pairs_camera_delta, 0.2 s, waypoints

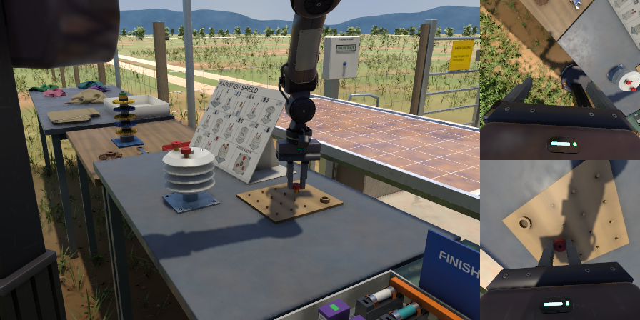R 154 65 1058, 0 95 31, -100 3 -8, 23. L -526 -389 1160, 0 95 31, 94 10 -32, 110. Base. Camera 440, 0 -95 -32

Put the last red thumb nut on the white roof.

R: position x=-95 y=-96 z=-31 rotation rx=+0.1 ry=-39.8 rz=-13.2 grip=-23 | L: position x=-1 y=+0 z=-1 rotation rx=+0.1 ry=+0.0 rz=+0.0 | base forward=+0 left=+0 turn_left=+0.0
